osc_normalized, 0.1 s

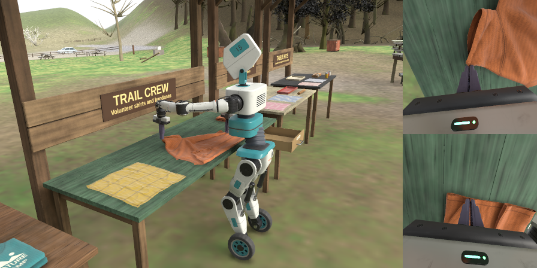R 321 -268 828, 13 0 -99, -99 2 -13, 4. L 616 245 883, 5 0 -100, -100 1 -5, 2. Base. Camera -804 2061 1654, 48 -82 -31, -86 -50 -2

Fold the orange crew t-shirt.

[0.000, 0.000, 0.000, 0.000, 0.000, 0.000, 0.91, 0.012, -0.001, -0.032, 0.000, 0.000, 0.000, 0.94, 0.000, 0.000, 0.000]
